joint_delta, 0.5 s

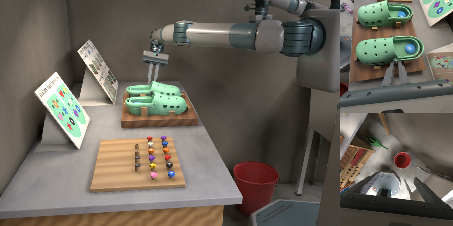R joints 100 33 -78 116 -75 102 -95, 507 -125 248, 0 0 -100, 0 -100 0, 128. L joints 90 25 -102 46 -98 108 -11, 716 410 83, -33 41 -85, 53 82 19, 15. Torso joints 649. Base. Camera -582 1276 501, 75 -57 -34, -60 -80 0

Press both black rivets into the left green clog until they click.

L499488498479499503490516 B500500500
